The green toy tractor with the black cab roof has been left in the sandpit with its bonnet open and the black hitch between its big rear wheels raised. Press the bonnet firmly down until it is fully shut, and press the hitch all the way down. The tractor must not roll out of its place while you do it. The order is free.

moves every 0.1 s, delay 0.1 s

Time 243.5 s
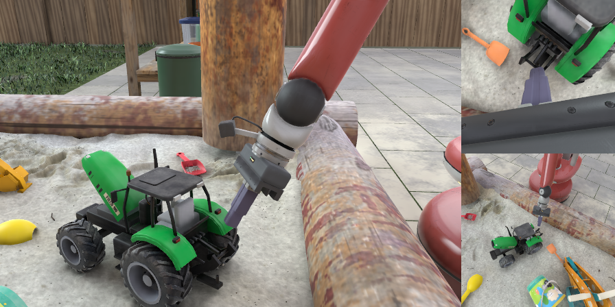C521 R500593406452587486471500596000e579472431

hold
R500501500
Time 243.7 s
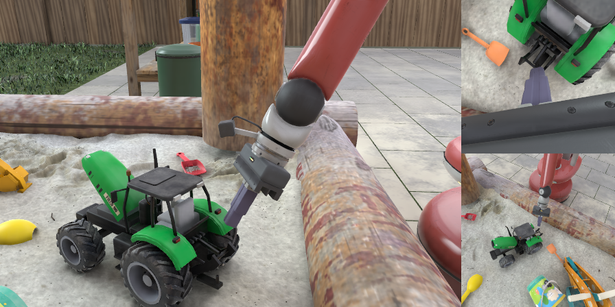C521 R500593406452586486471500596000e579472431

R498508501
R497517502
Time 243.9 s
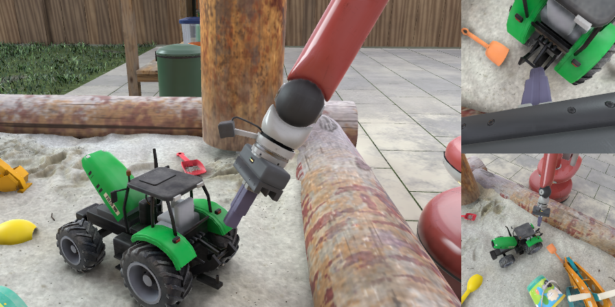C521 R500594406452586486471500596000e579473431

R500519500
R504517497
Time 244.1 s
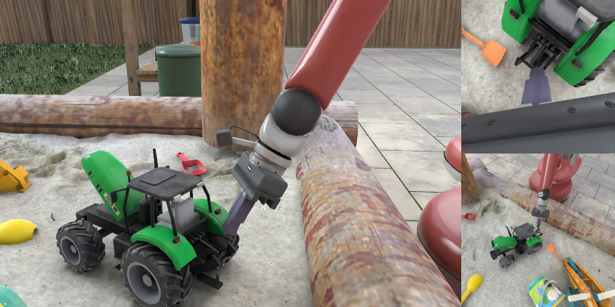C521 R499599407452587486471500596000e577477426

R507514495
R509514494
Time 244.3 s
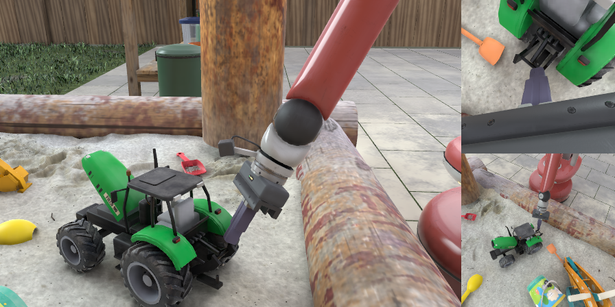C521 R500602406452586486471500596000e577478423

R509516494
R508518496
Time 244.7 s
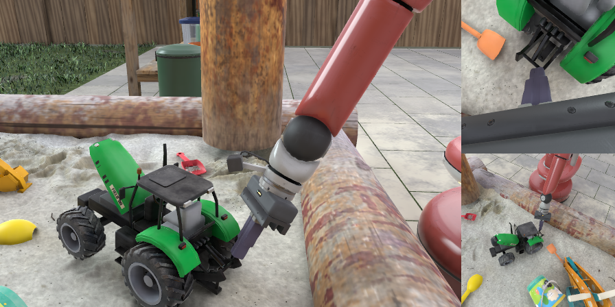C521 R504609403451586485471500596000e578484411

R503516500
R502513500
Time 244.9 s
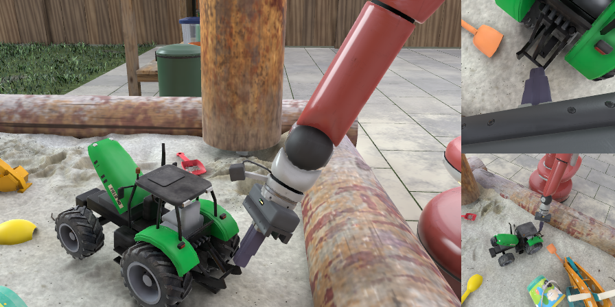C521 R504612403451586486471500596000e578487408

R501508500
hold
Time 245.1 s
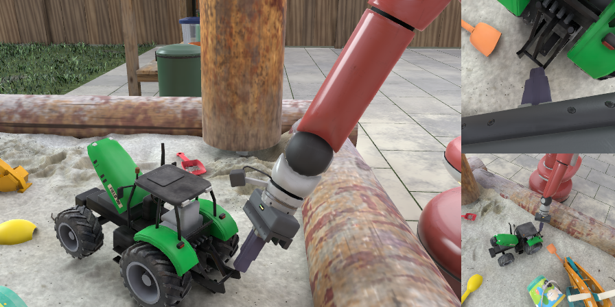C521 R504613403451586486471500596000e578488408

hold
R501506500
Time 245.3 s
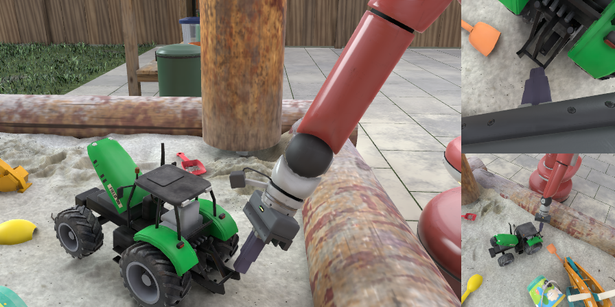C521 R504614403451586486471500596000e578488407

R501511500
R501513500
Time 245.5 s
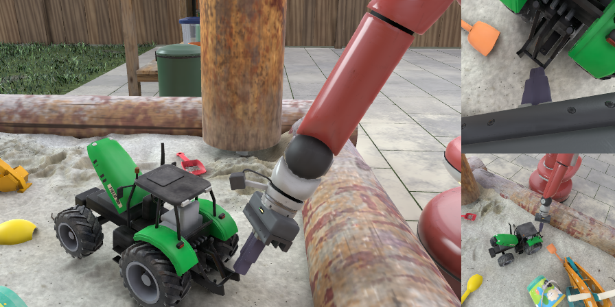C521 R504615403451586486471500596000e578489407

R501511501
R501507501
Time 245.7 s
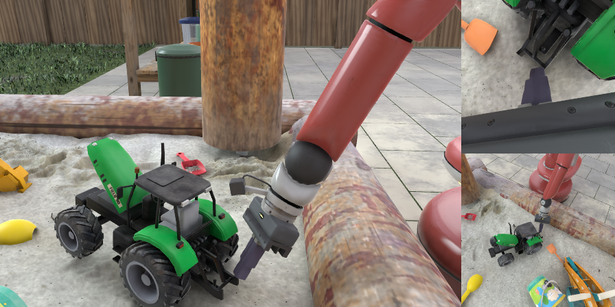C521 R504618403451586486471500596000e577492405

hold
hold
R502500500
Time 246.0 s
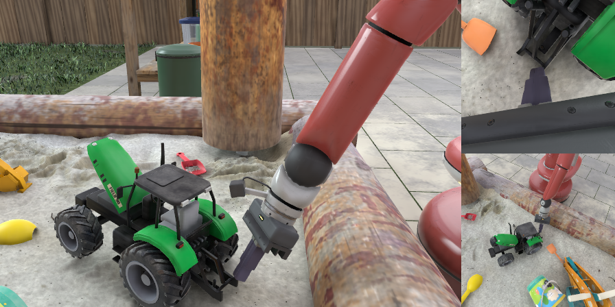C521 R504618403451586486471500596000e577492405

R502496500
R501492501
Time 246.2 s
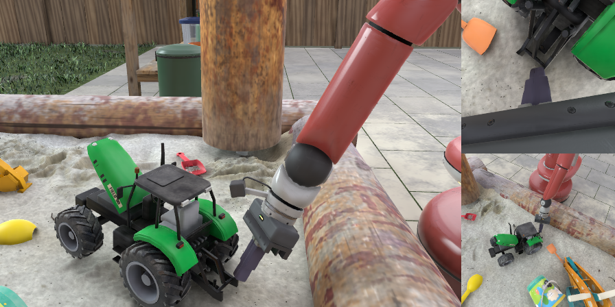C521 R504618403451586486471500596000e577492405

R500490501
R501491501
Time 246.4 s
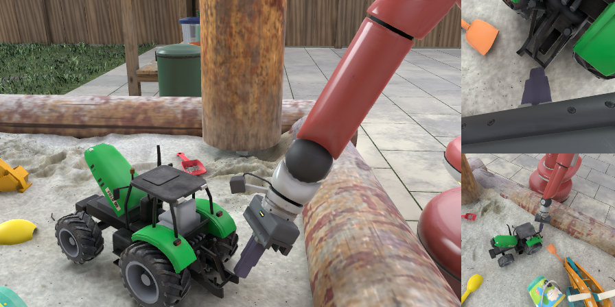C521 R504615403451586486471500596000e577490406

R502490501500500499540
R502479504500500500540
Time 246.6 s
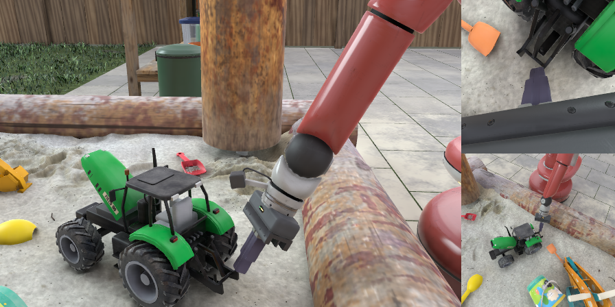C521 R504613403452587486471500596003e578487408

R501465509499500501540
R499455516499500502540
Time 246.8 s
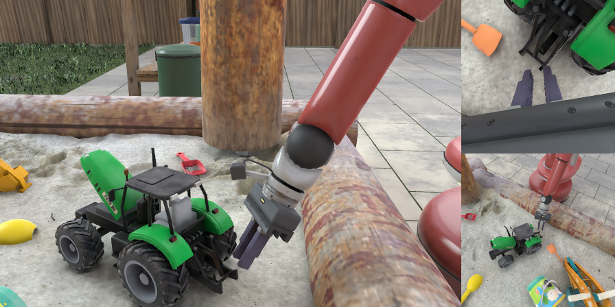C521 R505608404451586486471500596025e579485409

R497451522499501504540
R492451526499501505540
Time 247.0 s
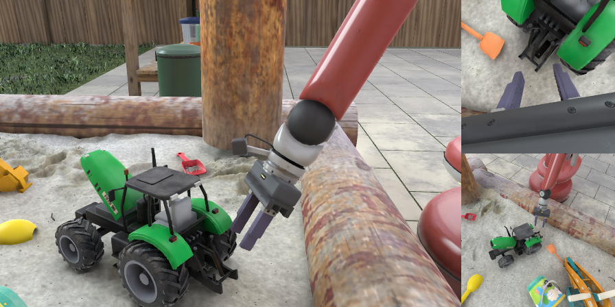C521 R504598408450585485472500596053e581477415

R486453528499501505540
R478456530498501505535
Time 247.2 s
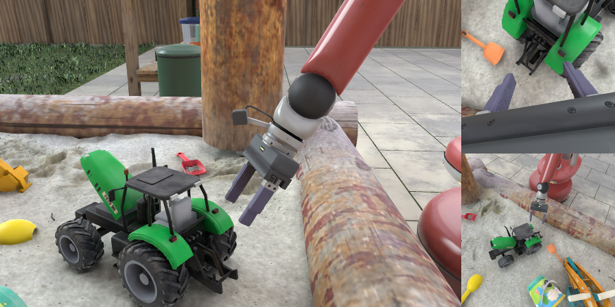C521 R502587414446583485472499596082e584470420

R474461530498500505500
R473470527499500505500
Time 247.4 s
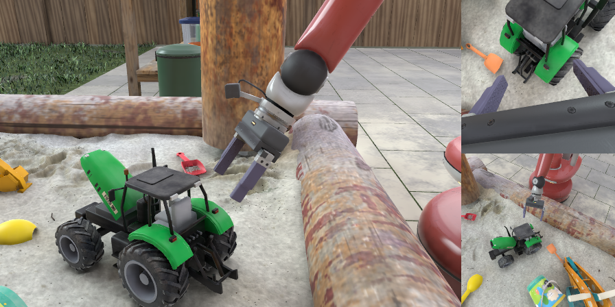C521 R497578420443581484473500596110e586464430

R474477523499501504500
R472480521498501504500e495504524
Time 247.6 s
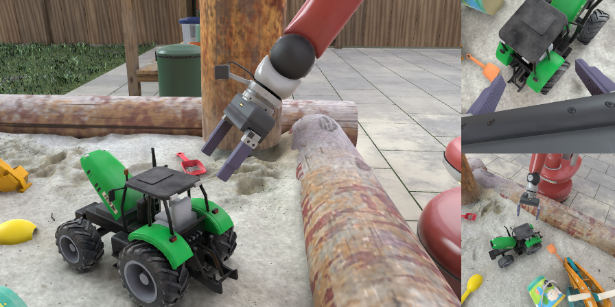C521 R491573426440579484473499596110e586463441

R465480526498501505500e493507498
R460482525499500505500e488513492
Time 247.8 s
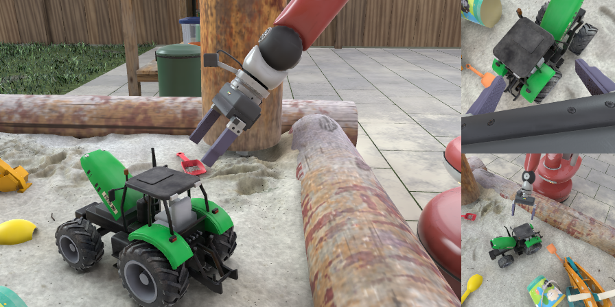C521 R482567432437576483474500597110e584464446

R454486529498501506500e482520499
R451489528498501507500
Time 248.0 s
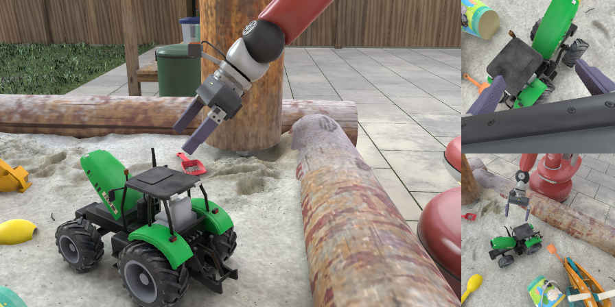C521 R475565437434574483475500597110e582466446

R450494526499501506500
R449497526499501506500
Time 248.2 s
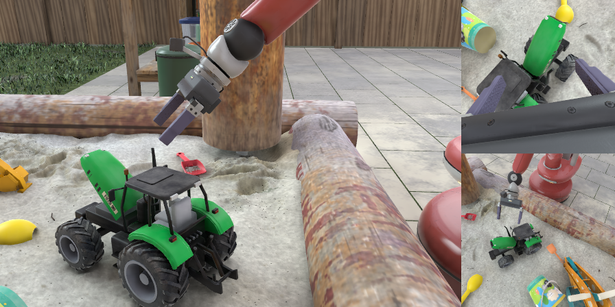C521 R461563445430570483476500597110e575475446

R449502523498501506500
R451506524498501506500
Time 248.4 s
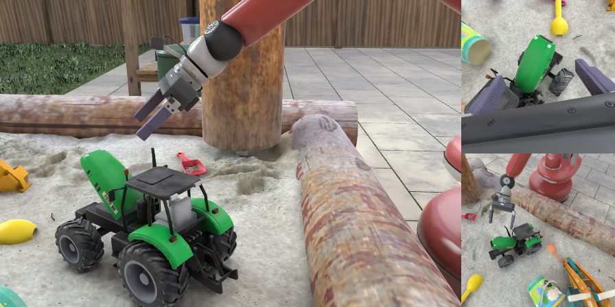C521 R453563449428568482476500597110e572479447

R460509518
R472508513499500503500
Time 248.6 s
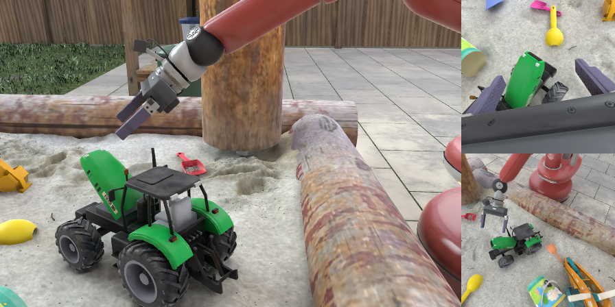C521 R442565453426565482476500597110e566490449

R486504506
R496501503500501502500
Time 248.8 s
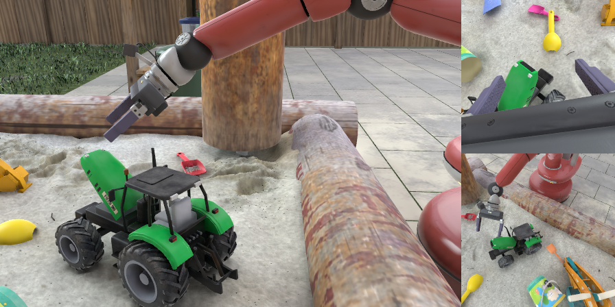C521 R437567456425564482476500597110e562501451

hold
hold
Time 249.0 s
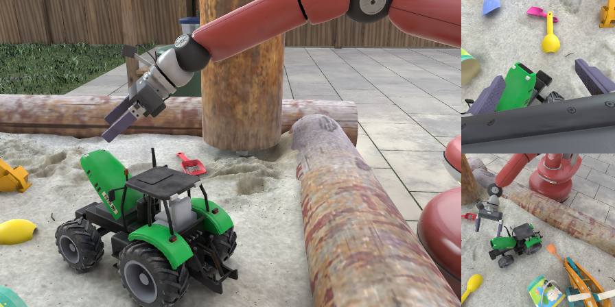C521 R437567456425563482477500597110e562501451

R501510500
R500520500
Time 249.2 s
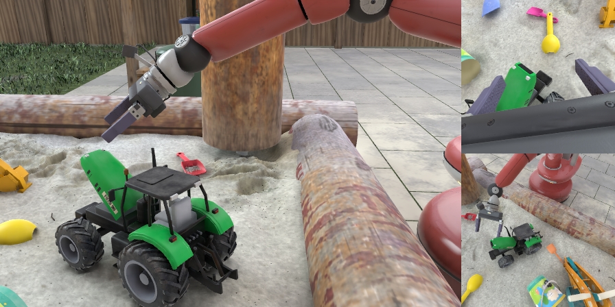C521 R437567456424563482477500597110e562501451

R498523503
R495520504
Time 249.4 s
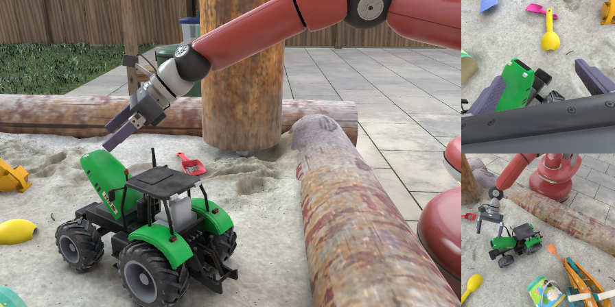C521 R436574456424563482477500597110e561506452

R492522506
R490525508
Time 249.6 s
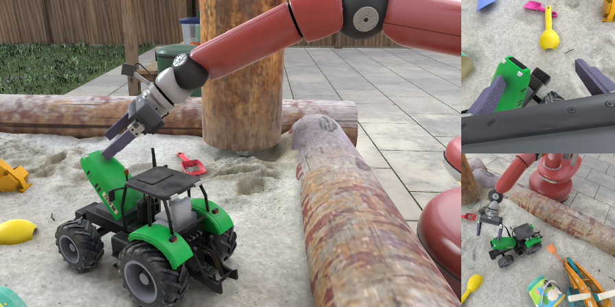C521 R435577457424563482477500597110e561509452

R492527507
R495527504
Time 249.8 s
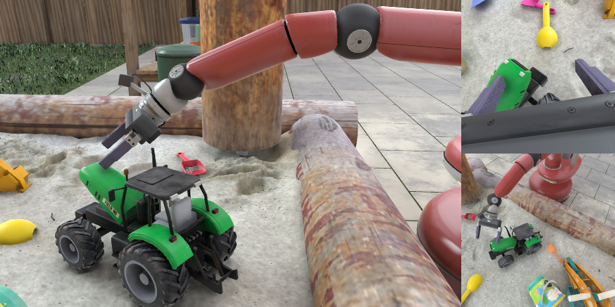C521 R432584459425563482477500597110e559518454

R498523502
R500519501
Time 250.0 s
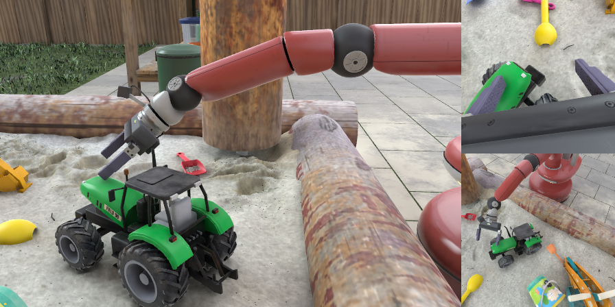C521 R431591459425563482477500597110e559530456

R501514500
R502512500
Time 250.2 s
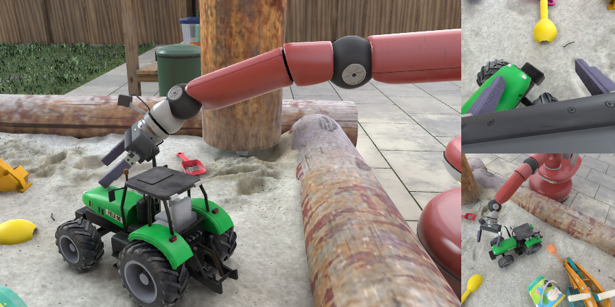C521 R431594459425563482477500597110e559532456

R502506500
hold
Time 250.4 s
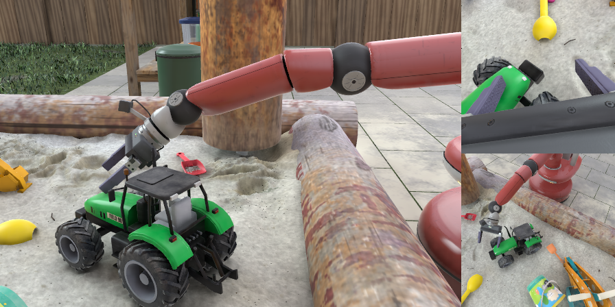C521 R431596459424563482477500597110e559536457

hold
R502488501
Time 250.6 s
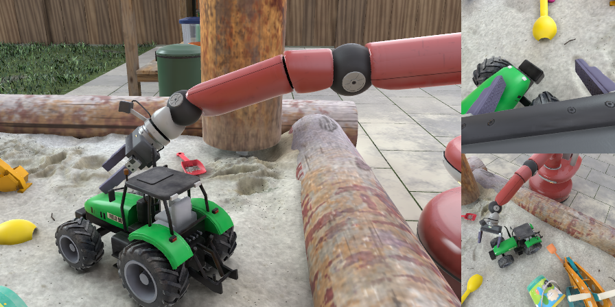C521 R431596459424563482477500597110e559536457

R503475501500500499500
R510460500501504496500
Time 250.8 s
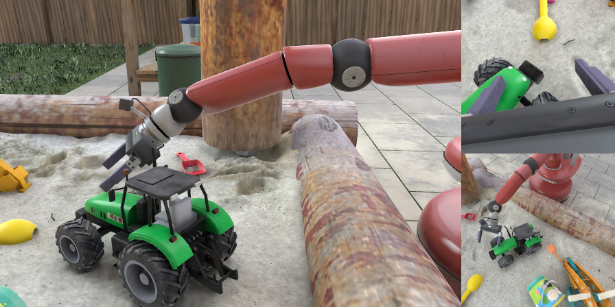C521 R431593460425563482477500597110e559534457

R519455500501508493500
R526451499501510491500
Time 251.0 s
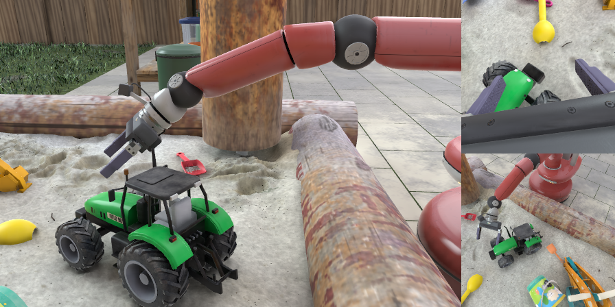C521 R435582459427567487482500598110e559514451

R531456501501512488500
R534457502501513488500
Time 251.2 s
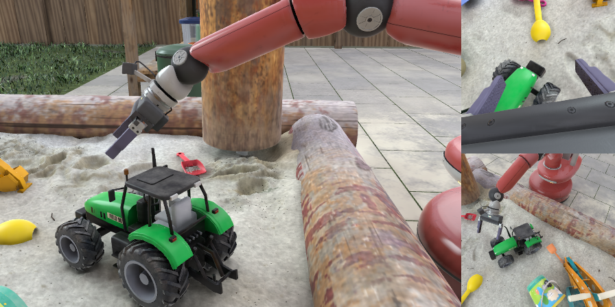C521 R440574459430571491489501599110e561507448

R535460502501512489500
R531468501501509491500
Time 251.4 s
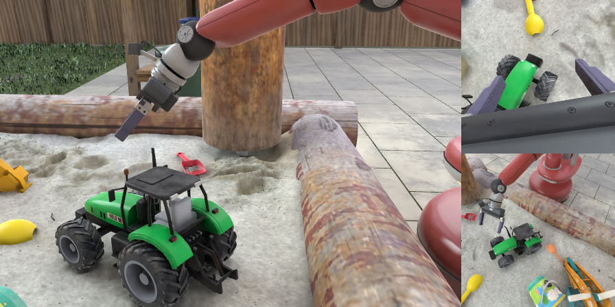C521 R447565460436577498498501600110e564496440

R524478501501506494500e511483481
R513489501e506493488
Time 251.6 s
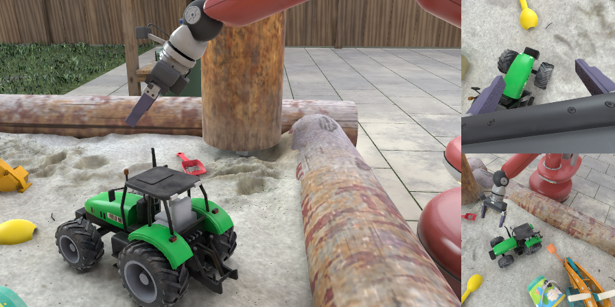C521 R453559460441580502504500600110e568489435

R505496500500501499500
hold
